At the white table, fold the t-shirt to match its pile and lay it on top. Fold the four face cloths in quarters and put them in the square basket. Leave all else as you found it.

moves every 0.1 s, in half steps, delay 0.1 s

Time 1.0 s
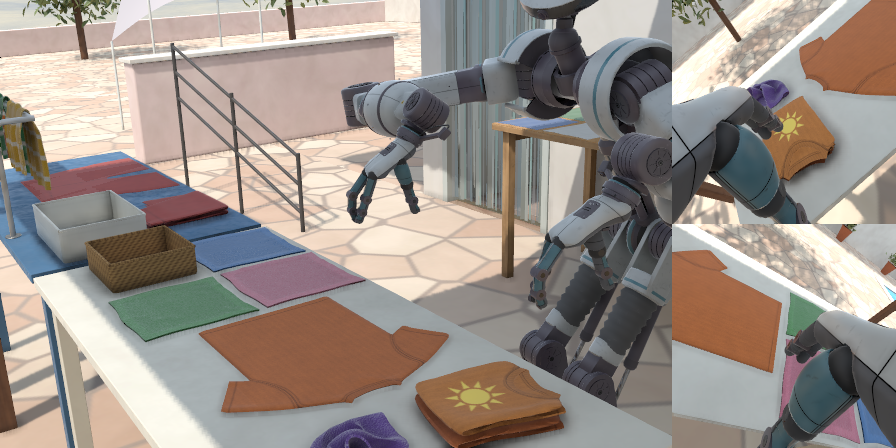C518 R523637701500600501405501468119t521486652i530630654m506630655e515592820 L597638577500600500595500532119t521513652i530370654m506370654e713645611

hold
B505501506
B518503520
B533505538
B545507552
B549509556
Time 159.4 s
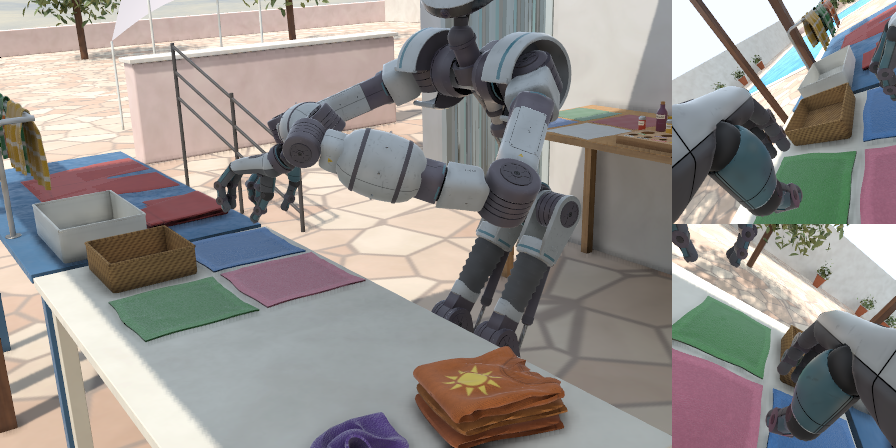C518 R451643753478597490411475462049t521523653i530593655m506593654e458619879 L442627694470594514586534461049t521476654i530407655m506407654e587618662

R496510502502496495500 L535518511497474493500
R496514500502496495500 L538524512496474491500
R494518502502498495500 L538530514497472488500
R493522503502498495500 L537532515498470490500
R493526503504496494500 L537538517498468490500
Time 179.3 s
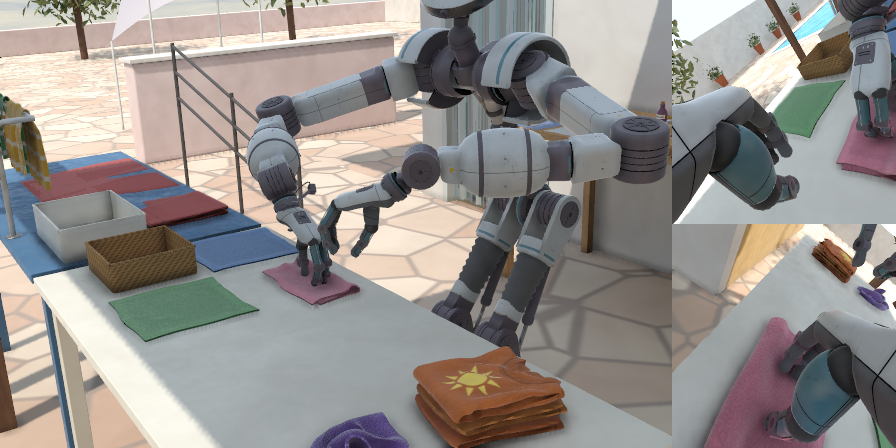C518 R476682722500600499552499415053t521522654i530595654m506595654e451605853 L498645669474597504595526486026t521465653i530419654m506418654e650596653

Rt500504500m500495500
Rt501505500i500496500m500495500
Rt501505500i500496500m500495500
Rt500506499i500496500m500495500
Rt500506499i500496500m500495500
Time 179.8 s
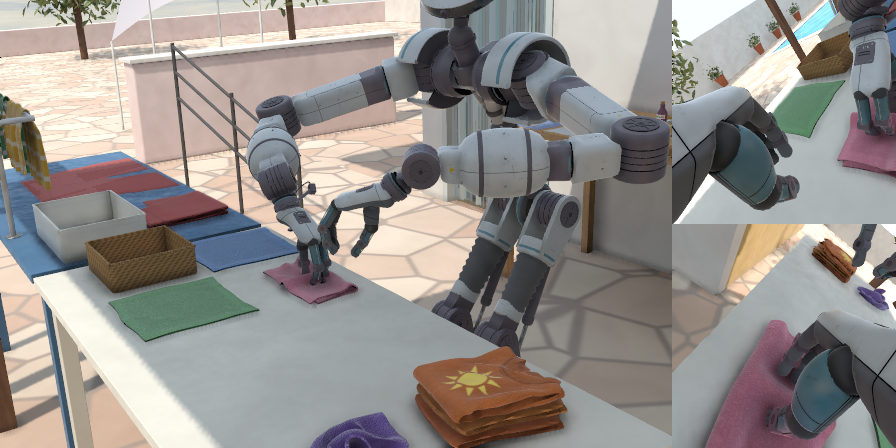C518 R476682722500600499552499415042t521526654i530589654m506588654e451605853 L498645669474597504595526486026t521465653i530419654m506418654e650596653

Rt500505500i500496500m500495500
Rt500504500i500496500m500495500
Rt500504500i500496500m500495500
Rt500505500i500496500m500495500
Rt500505500i500496500m500495500
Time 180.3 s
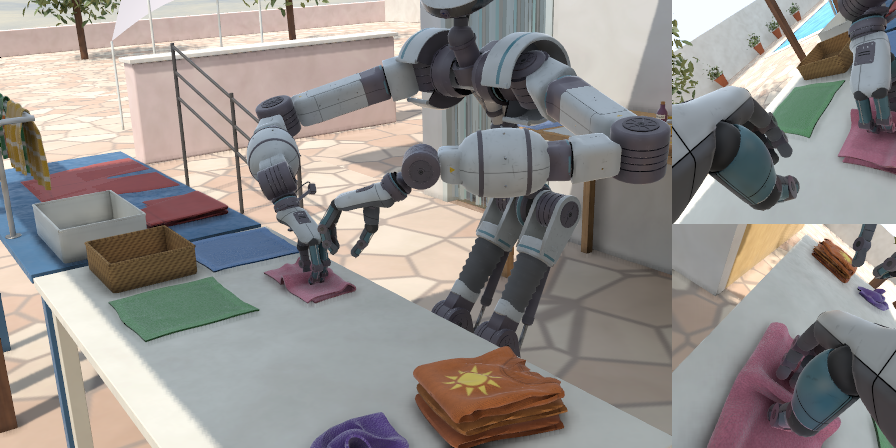C518 R476682722500600499552499415029t521532653i530583654m506580655e451605853 L498645669474597504595526486026t521465653i530419654m506418654e650596653

Rt500505500i500495500m500495500
Rt500506500i500495500m500494500
Rt500506500i500495500m500494500
Rt500506500i500495500m500494500
Rt500507499i500495500m500494499
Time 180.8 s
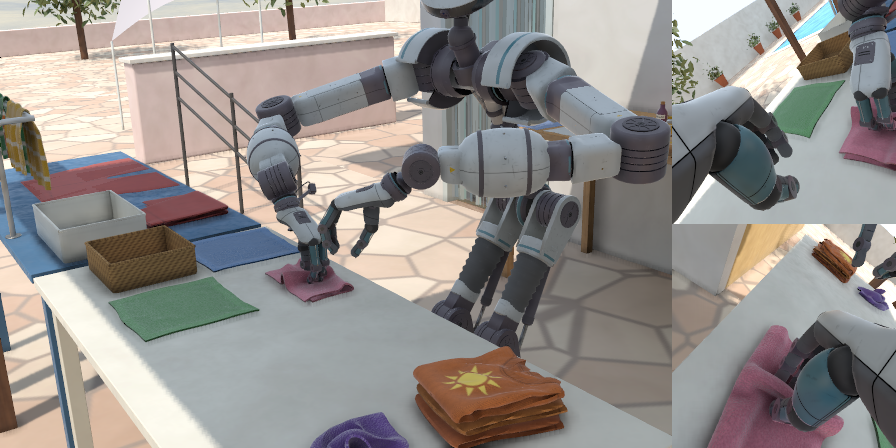C518 R476681722500600499552499415017t521537654i530577655m506573655e451605853 L498645669474597504595526486026t521465653i530419654m506418654e650596653

Rt501508499i500494500m500493499
Rt501505499i500494499m500494499
Rt501502499i500493499m500494499
Ri500493499m500499499
Rt501509498i500495498m500497498
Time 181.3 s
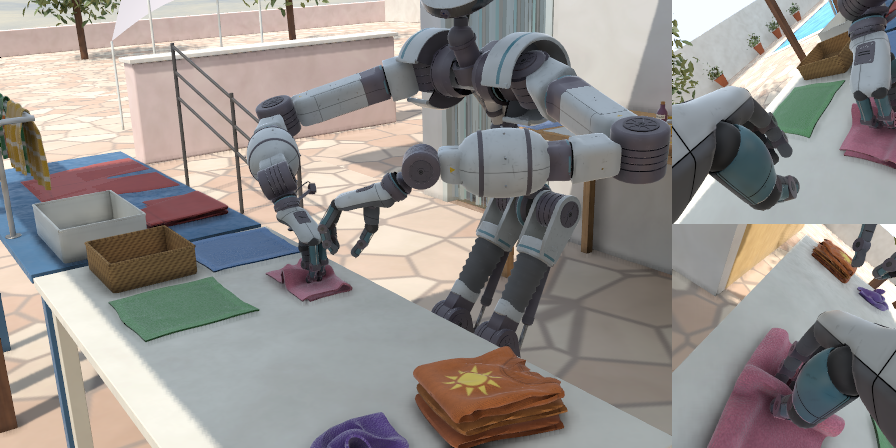C518 R477681722500600499552499415011t521538654i530571655m506568655e451605853 L498645669474597504595526486026t521465653i530419654m506418654e650596653

Rt502523493i499488495m501492496
Rt504535487i499481491m501488494
Rt505538484i499478490m501486493
hold
R500506500t504536485
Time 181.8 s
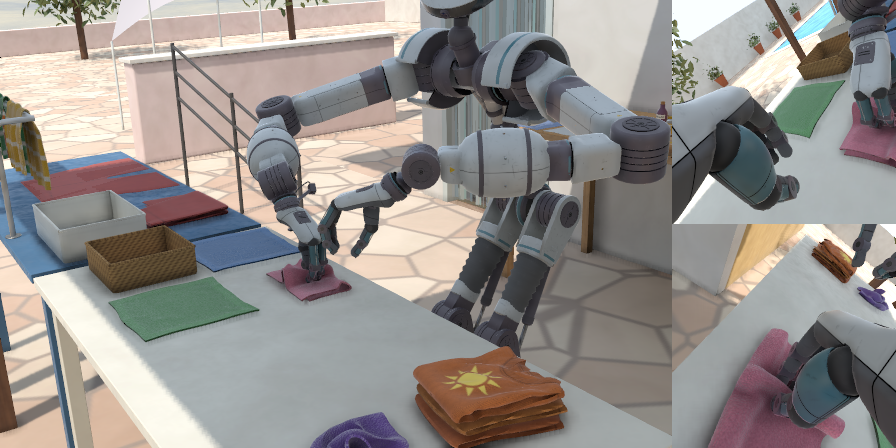C518 R477681722500600499552499415005t521543653i527569654m505567655e451605853 L498645669474597504595526486026t521465653i530419654m506418654e650596653

hold
hold
Ri502478490
hold
Rt505536485
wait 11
R498492501
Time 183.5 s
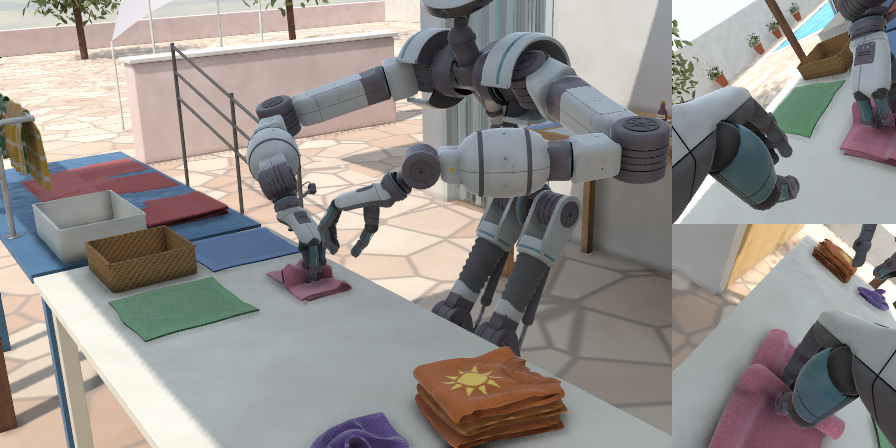C518 R477681722500600499552499415004t520543653i525569654m505567655e451605853 L498645669474597504595526486026t521465653i530419654m506418654e650596653

R498476501
R498460501
R498450501
R498446501e493468503
R497448499
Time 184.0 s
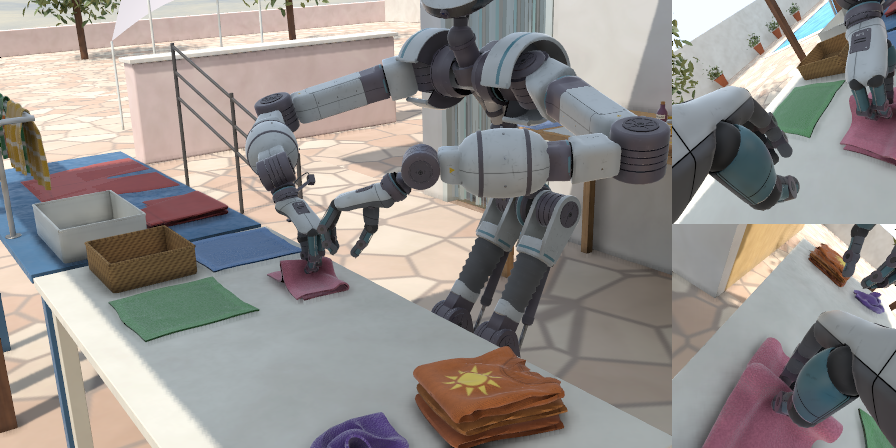C518 R476672722500600499552499415004t520543653i525569654m505567655e450600854 L498645669474597504595526486026t521465653i530419654m506418654e650596653

R497456499
R498466501
R500482500
R500492500
hold
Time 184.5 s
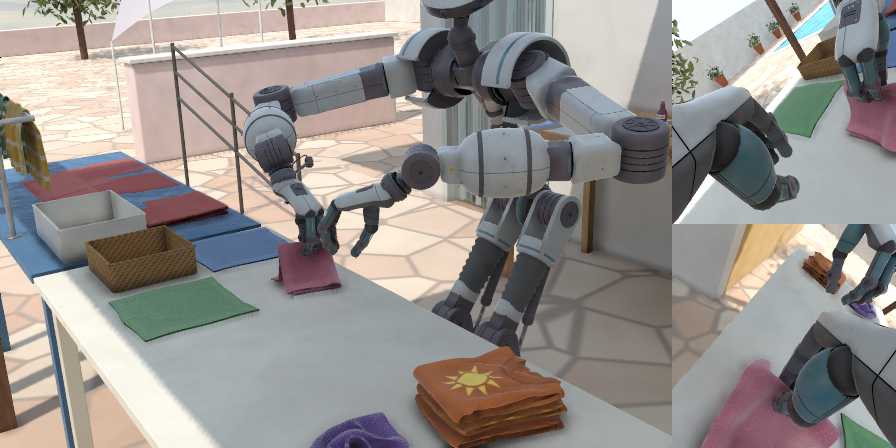C518 R476663722500600499552499415004t520543653i525569654m505567655e449597855 L498645669474597504595526486026t521465653i530419654m506418654e650596653

hold
hold
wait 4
R496478500500502500500 L495494498500502500500t500504500i500496500m500497500
R491456499500504500500 L491490495t500507500i500492500m500493500
R486440502500506500500e495466509 L488486496501502502500t500510500i500490500m500490500
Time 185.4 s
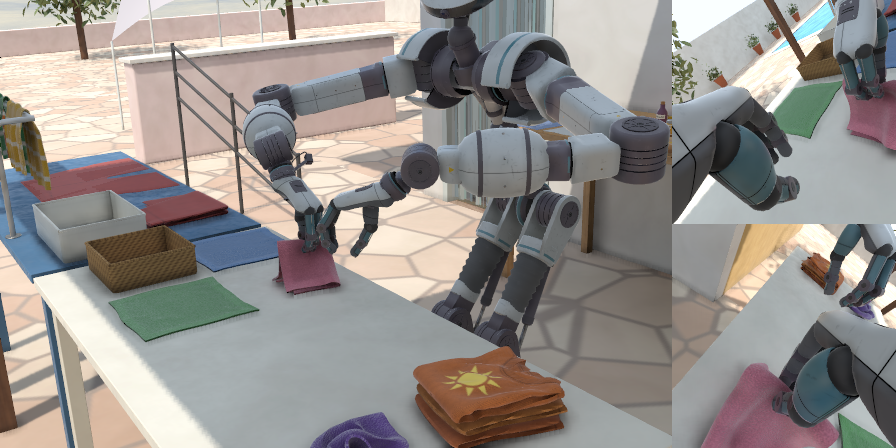C518 R474657722500600499551499414004t520543653i525569654m505567655e449594855 L497643668474596504595526485036t521470653i530413654m506413654e649596653

R483438505499508498500e495464513 L485484495501502502500t500508500i500492500m500492500
R476438506499510498500e495466515 L482482494501504502500t500505500m500495500
R473448507500510500500e496472517 L481484495501504502500
R467456509498512501500e498476520 L477484497499504503500
R463464511499516498500 L475484497499504503500
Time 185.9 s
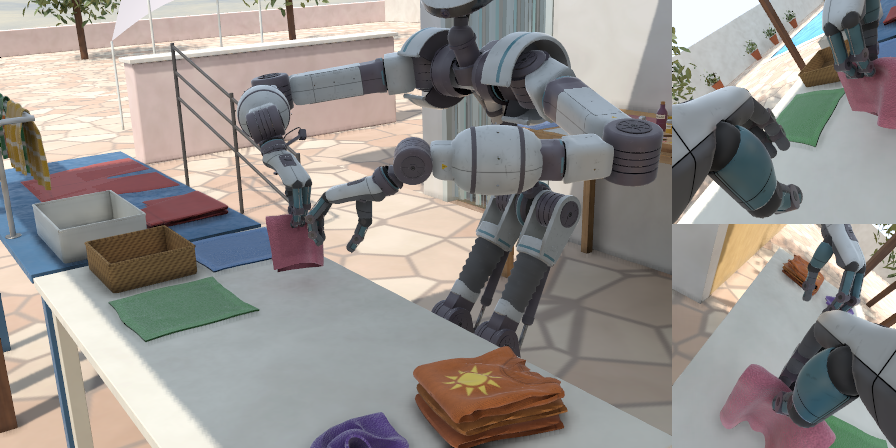C518 R468644724500600498543498410004t520543653i525569654m505567655e448586859 L492639667472596505594528482049t521477653i530407654m506407654e644597652

R456468514499520498500 L472482501502504504500
R450470516498522501500 L467482503502504504500
R446472521498526501500 L462484507500506504500e465504495
R441474525497528499500 L461484510500506504500
R435476527497530499500e502478542 L459484515502504506500
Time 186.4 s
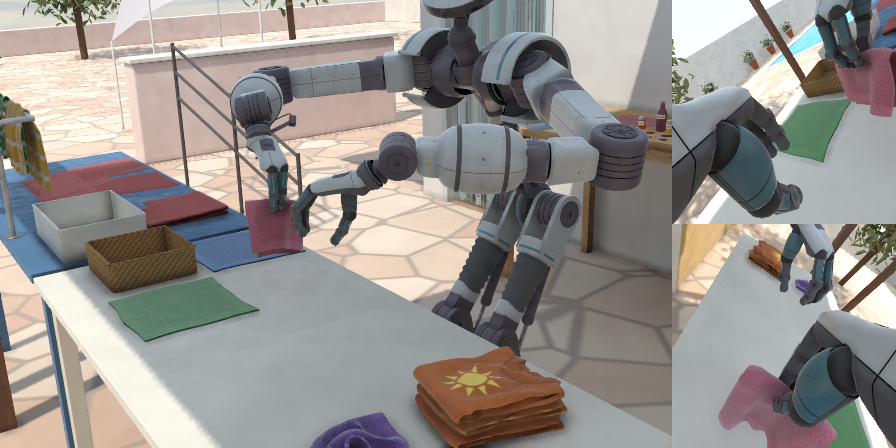C518 R454636729501600497522497402004t520543653i525569654m505567655e448582868 L483635669469595507592532477049t521477653i530407654m506407654e636599651

R430476529498534501500 L458484518502504506500
R429482532500534500500 L454486519500506506500
R429486532500534500500m501486493 L454488519500506506500
R426488531498536501500 L453488522502504506500
R427490533498536501500e505484533 L455490523502504506500
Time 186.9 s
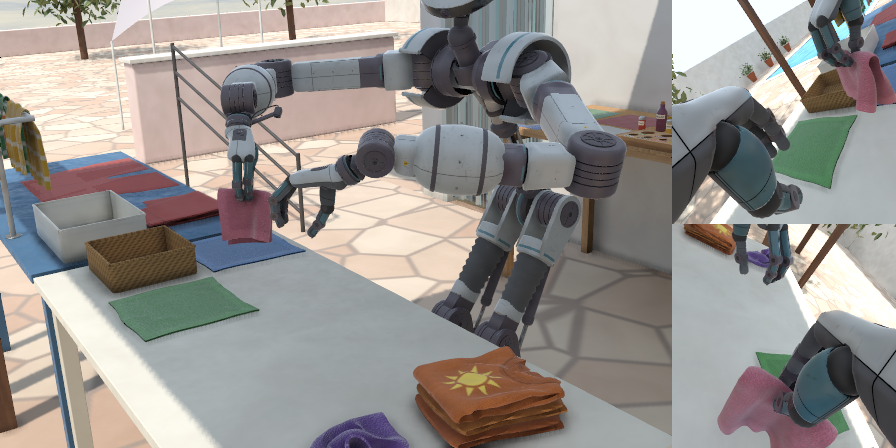C518 R435631737500600496490496401004t519543653i525569654m504567655e449578878 L470631674465593511589537474049t521477653i530407654m506407654e624603652

R431494533499534503500e505484528 L458492524500504504500
R434494530499532503500e505488522 L461492521500504504500
R442496527498530501500i504478490 L465494519502502506500
R451500523498526501500 L469498515502502504500
R470500512501514502500 L482498510
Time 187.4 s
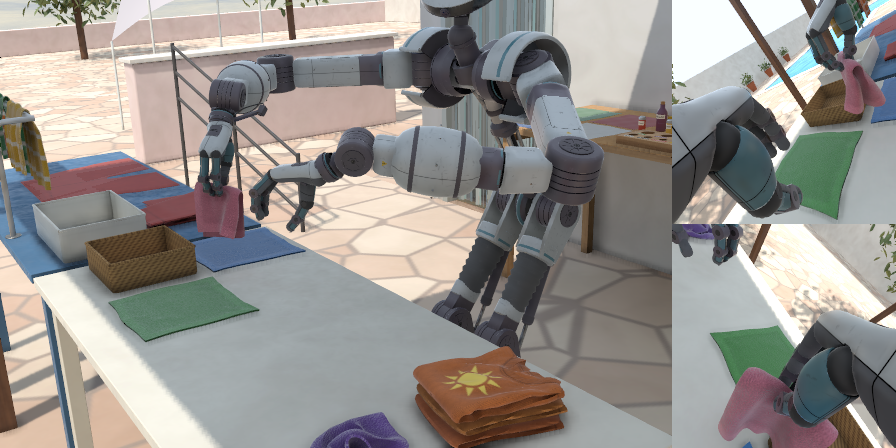C518 R418630745499600495462495408004t518543653i525568654m504567655e450575884 L460629680462591513587540471049t521477653i530407654m506407654e614605653

R491498504
L500500500501500502500
hold
hold
R500502500500502500500
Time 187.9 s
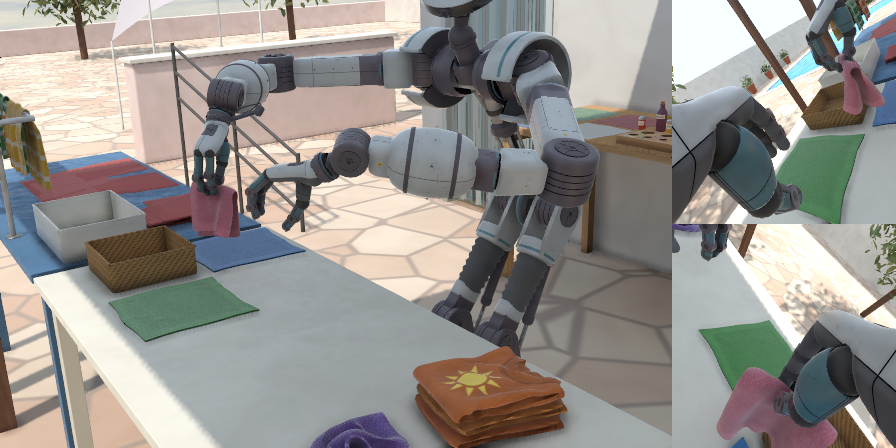C518 R417629745498600495461495408004t518543653i525568654m504567655e450575884 L459629680461591513586541471049t521477653i530407654m506407654e613606653

hold
R500500500
hold
hold
hold
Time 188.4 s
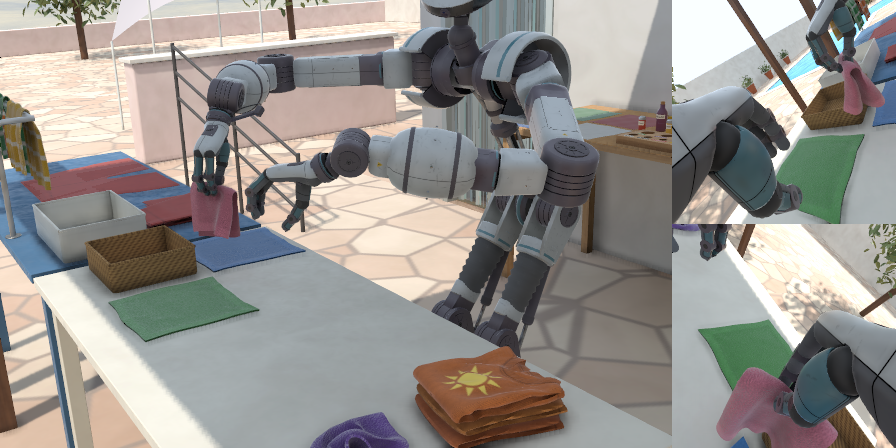C518 R417630745498600496460495409004t518543653i525568654m504567655e450575884 L459629680461591513586541471049t521477653i530407654m506407654e613606653

hold
hold
hold
hold
hold
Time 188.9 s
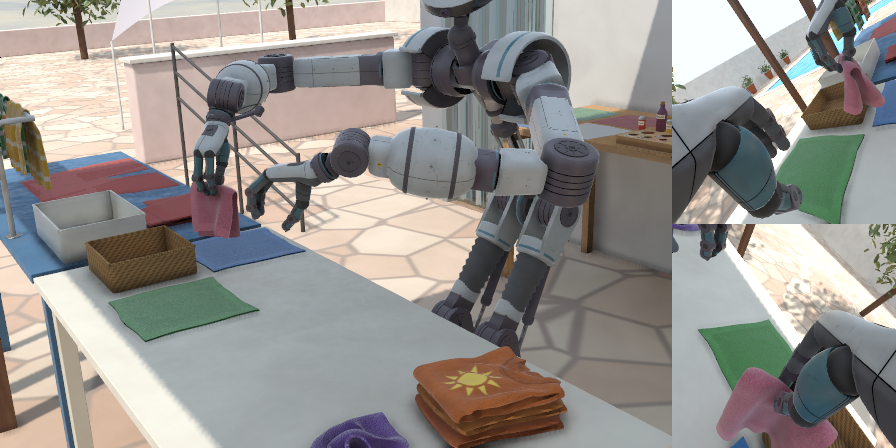C518 R416630745498600496460495409004t518543653i525568654m504567655e450575884 L459629680461591513586541471049t521477653i530407654m506407654e613606653

hold
hold
hold
hold
hold
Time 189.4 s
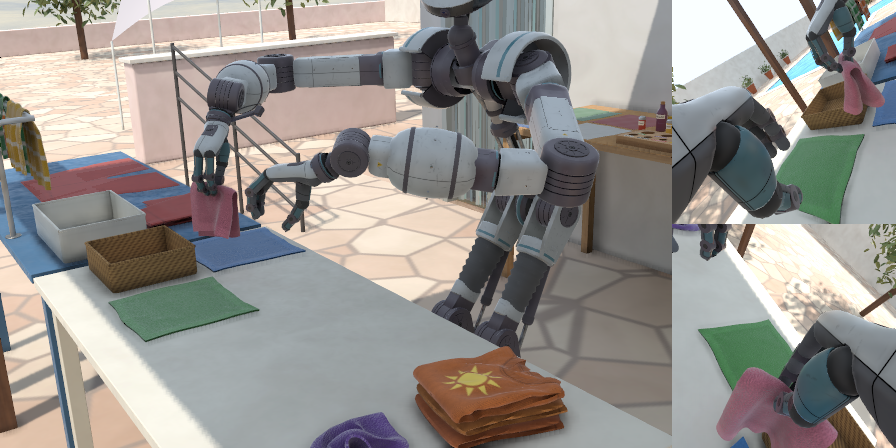C518 R416630745498600496460495409004t518543653i525568654m504567655e450575884 L459629680461591513586541471049t521477653i530407654m506407654e613606653

R482498508498506501500 L497500503
R460496514494512502500 L492498506500502500500
R445496519493516503500 L488498507
R439498519493516503500e502500510 L484498509499504498500
R430498520492518506500e502500510 L482500510
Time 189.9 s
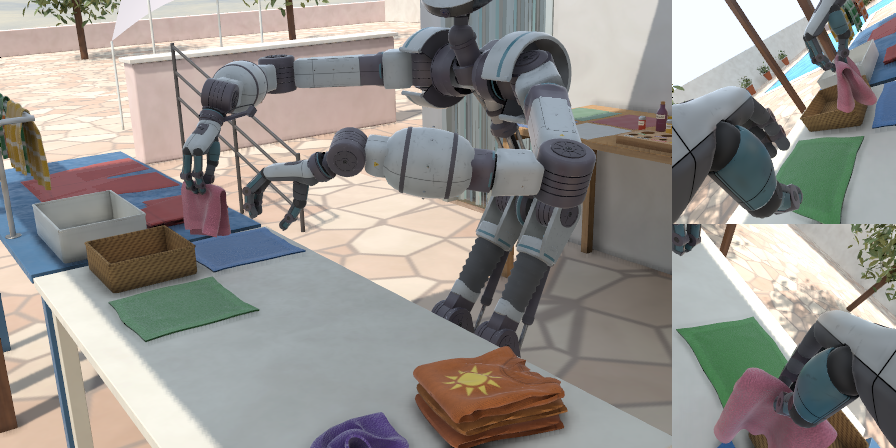C518 R406629749495600492451490413004t518543653i525568654m504568655e451576887 L457628682462591514586541469049t521477653i530407654m506407654e610606653

R428498519490520506500e502504510 L480498508500504500500
R423498517490522508500 L479498511500504500500
R419498514489522509500m503485493 L477498512499504498500
R418498511488522512500t508536485 L472498512499504498500
R417502509486522512500 L471496514500506500500
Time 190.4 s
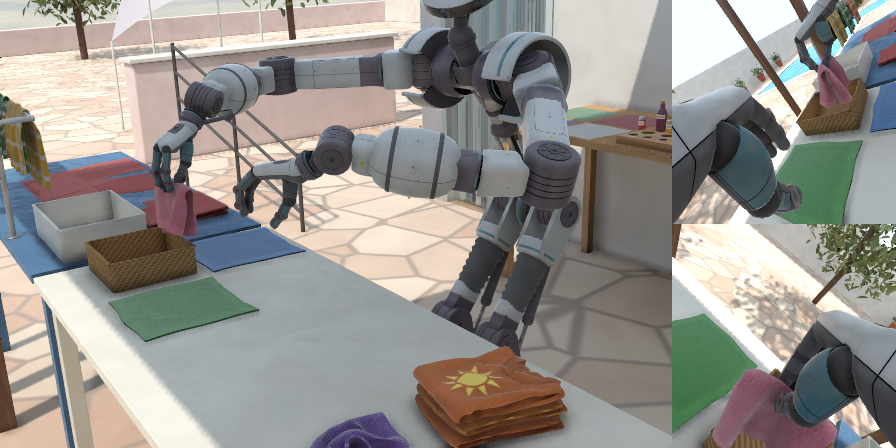C518 R384628753486598484436479426004t518544653i525568654m506568656e451578888 L451628685463592515585540466049t521477653i530407654m506407654e602607655

R417502504486520514500e497514488 L471496514498506501500
R419502499487520516500 L469498515497506499500
R422504494487518516500 L467498514499504498500e462494507
R423512491485518517500 L467498514500506500500
R424516489486516519500 L467496514500506500500
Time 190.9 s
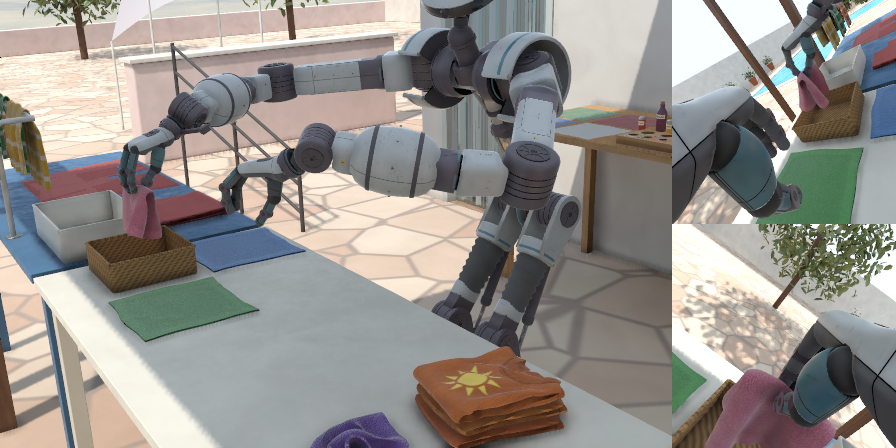C518 R361629752470592476428462442004t518544653i525569654m506569656e450584882 L442627689465592516583539461049t521477653i530407654m506407654e592607657

R430520488486516519500 L468498516499506498500
R436520486486514519500 L469496513499504498500
R442520485488512518500e502548462 L470498512500504500500
R448518485490510517500i504477490e504544462 L474496511500504500500
R457514485492510516500e505542465 L477496507500504500500
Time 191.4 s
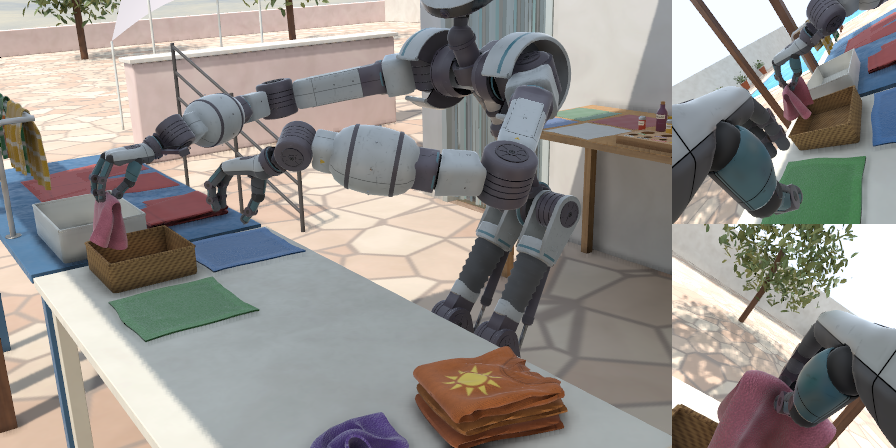C518 R342634748453583470430444456004t518544652i525569654m506569657e450595872 L433626693467593518582538456049t521477653i530407654m506407654e582607660

R476510490 L487498505
hold
hold
R503498501499500503500
hold
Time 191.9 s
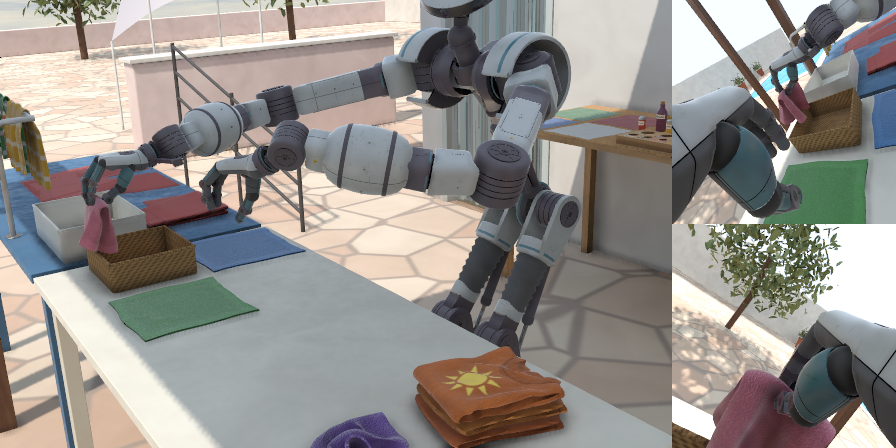C518 R340635748450581470431441458004t518545652i525569654m506569657e450598870 L432626693467592518581538456049t521477653i530407654m506407654e580607661

hold
L498500501
hold
hold
hold
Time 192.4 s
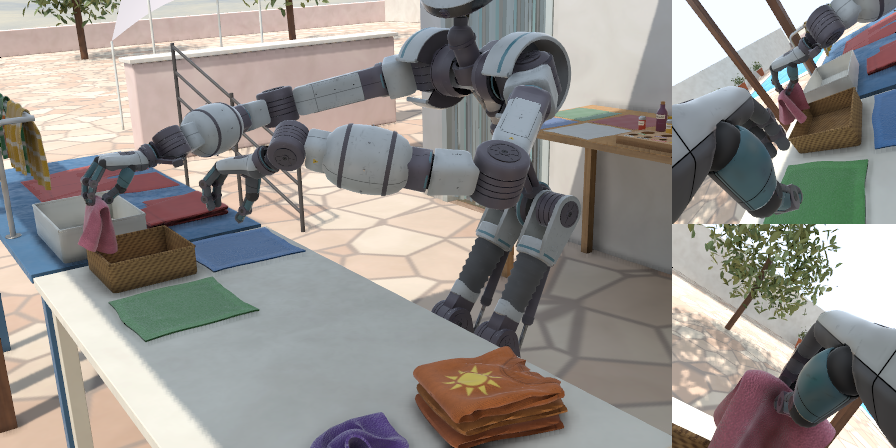C518 R340635747449581470431441458004t518545652i525569654m506569657e450599870 L432626693467592518581538456049t521477653i530407654m506407654e580607661

hold
hold
hold
hold
hold
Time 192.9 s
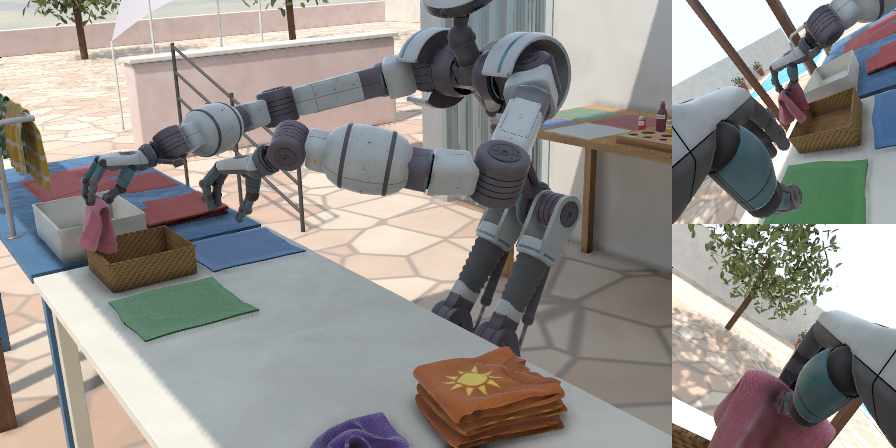C518 R340635747449581470431441458004t518544653i525569654m506569657e450599870 L432626693467592519581538456049t521477653i530407654m506407654e580607661

hold
hold
hold
hold
hold
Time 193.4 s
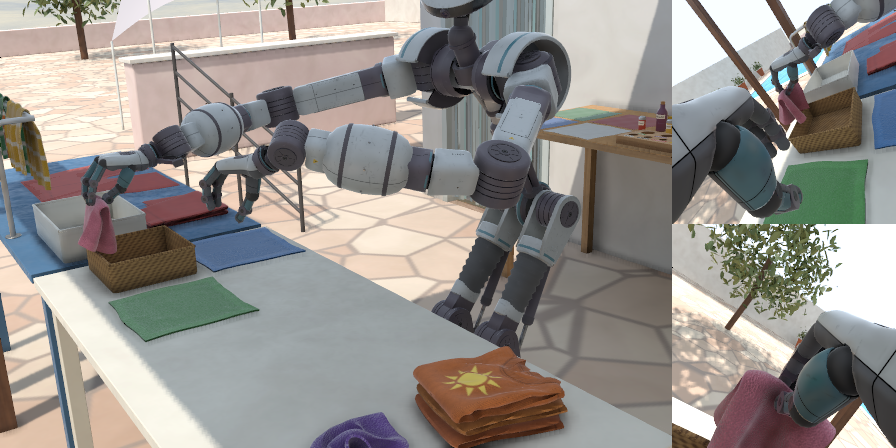C518 R340635747449581470431441458004t518544653i525569654m506569657e450599870 L432626693467592519581538456049t521477653i530407654m506407654e580607661

hold
hold
hold
R491498493
R479496487
R473496483
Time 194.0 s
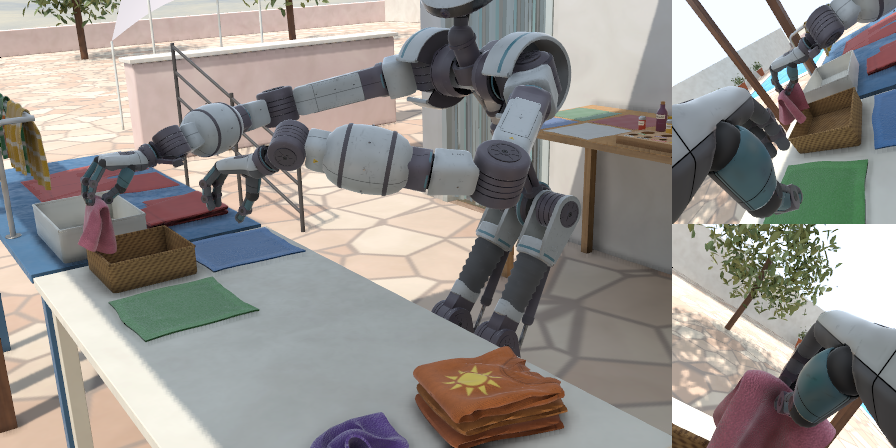C518 R338634746450581470431441458004t517544653i525569654m506569657e450598867 L432626693467592518581538456049t521477653i530407654m506407654e580607661

R473498481
R471498482
R471500482
R468506481
R467514479
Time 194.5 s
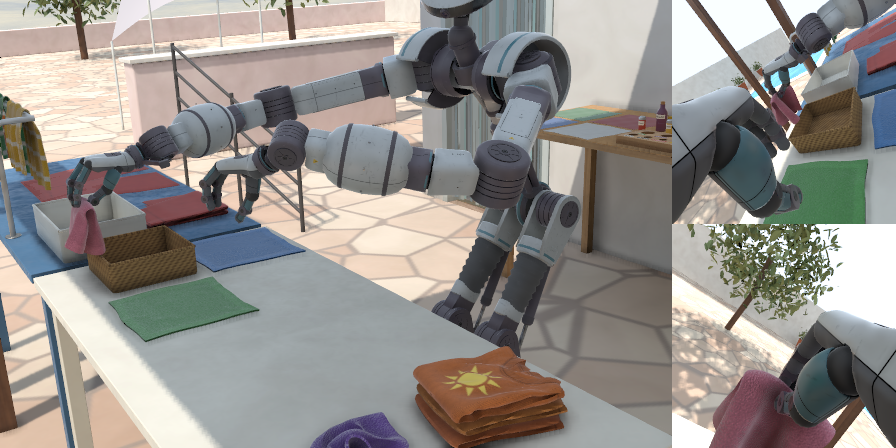C518 R330634742450581470431441457004t517544653i525568654m506569657e449597855 L432626693467592518581538456049t521477653i530407654m506407654e580607661

R472528484
R482538488
R497546499
R512546508e506530510
R522544517e505532528
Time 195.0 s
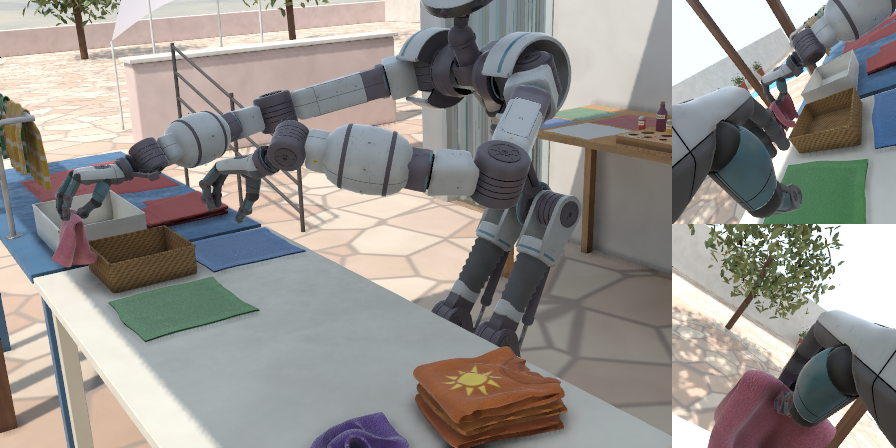C518 R327645739450581470431441457004t517544653i525568654m506569657e451601849 L432626693467592519581538456049t521477653i530407654m506407654e580607661

R527536519e505534539
R535530522499500498500e505530548
R540524522501500497500
R541520526501500497500
R546524526502500495500t508536485
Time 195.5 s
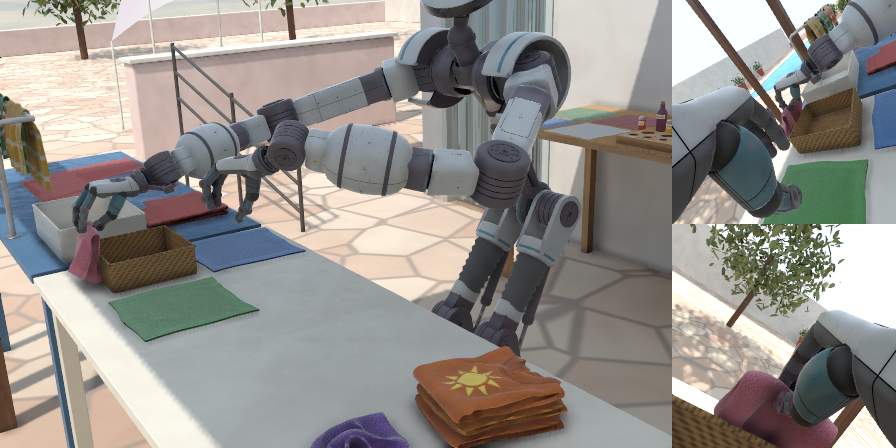C518 R336653745450582470430442457004t517544653i525568654m506569657e452609862 L432626693467592519581538456049t521477653i530407654m506407654e580607661

R544522527503500492500
R541524526505500491500
R539526525506500489500
R537524521506500489500m500483491e499482533
R535524522506500489500e497480529
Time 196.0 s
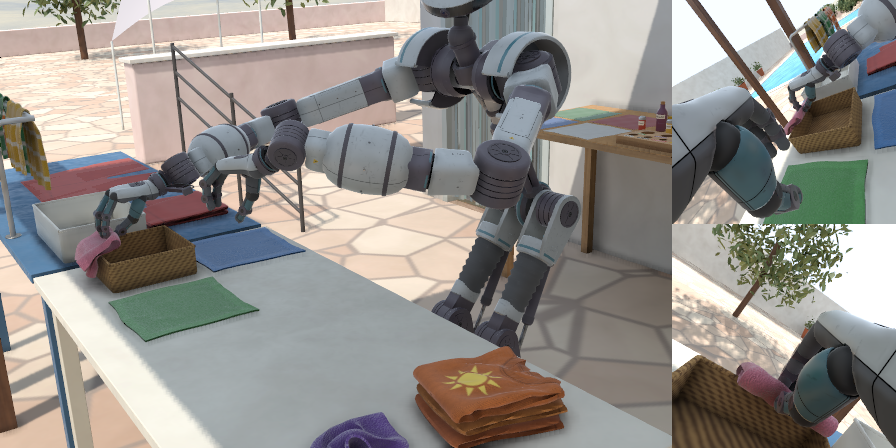C518 R347659752456586474427449455004t517544653i525568654m506569657e453608873 L432626693467592519581538456049t521477653i530407654m506407654e580607661

R534526520507500486500e499484524
R532528519509500485500
R531528517509500485500i504477490
R527530517509500485500
R524528516507500486500
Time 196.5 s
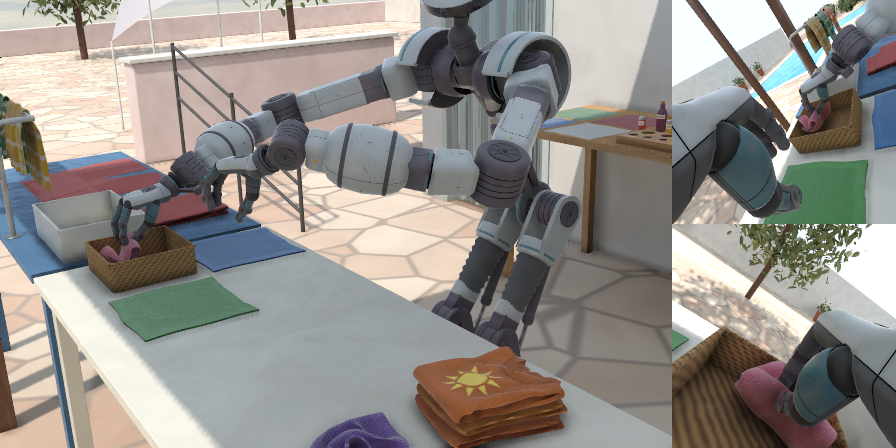C518 R357668758468593481421463452004t519543653i527568654m504568656e453605878 L432626693467592519581538456049t521477653i530407654m506407654e580607661

R522526512507500486500
R521528513508500488500
R517524510506500489500t507538484
R515526509506500489500
R511524506507500491500
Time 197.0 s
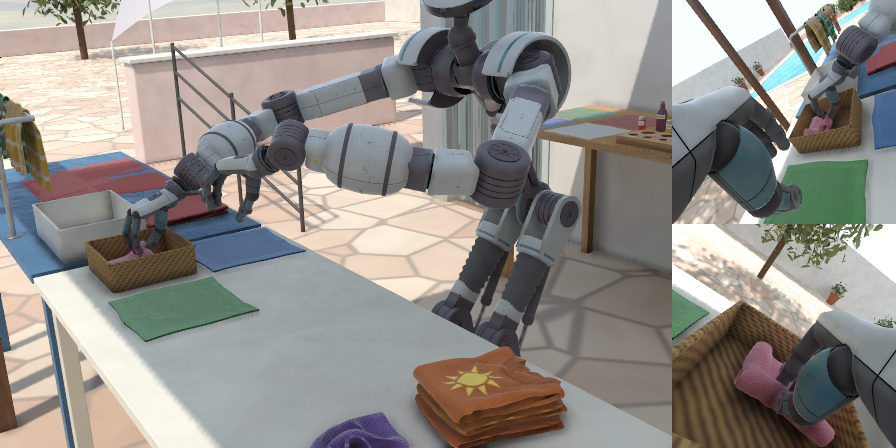C518 R362674761477596486418474450004t519543653i528567654m504567655e453604879 L432626693467592519581538456049t521477653i530407654m506407654e580607661

R511520506506500493500
R506512504502500495500
Ri501478490
R500502500
hold
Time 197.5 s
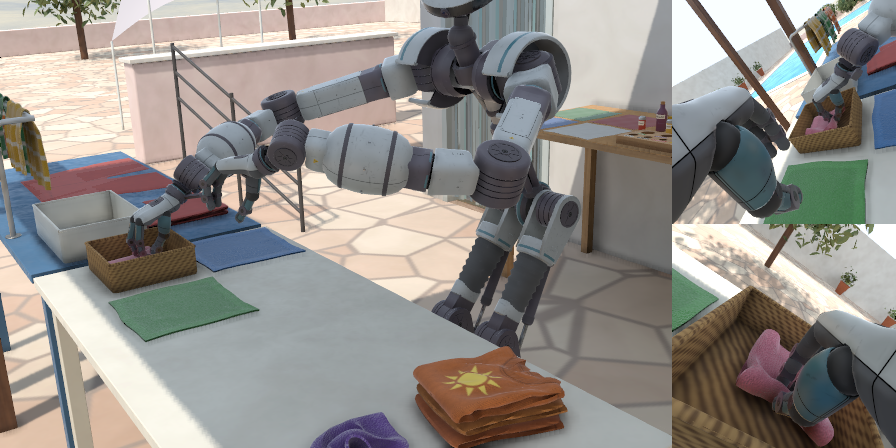C518 R364678762482598489417479449004t519543653i526567654m504567655e453604879 L432626693467592518581538456049t521477653i530407654m506407654e580607661

Rm503485493
hold
R500500500502500499500t507538484
R501500502504500494500t506528489i504486494m502492495
R503500501507500491500t504508497i504501499m502505498e493482488
R503498501506500489500t502494500i503513501m502514499
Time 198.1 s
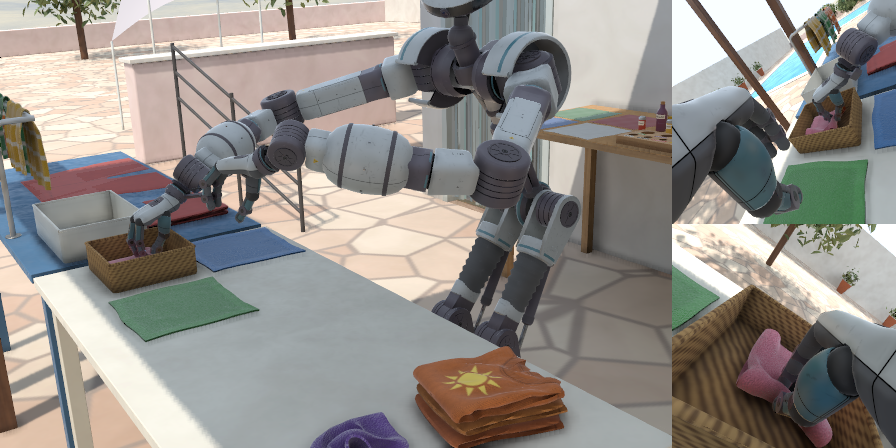C518 R365678763485599492416483448006t520542653i529568654m505569655e452603877 L432626693467592518581538456049t521477653i530407654m506407654e580607661

R502496499506502489500t501492500i501514501m501513500
R501496502508502488500t501491500i501513501m501511500
R501496502508500488500i500505500m500504500
Rt500499500i500501500m500501500
R502498499i500498500m500498500
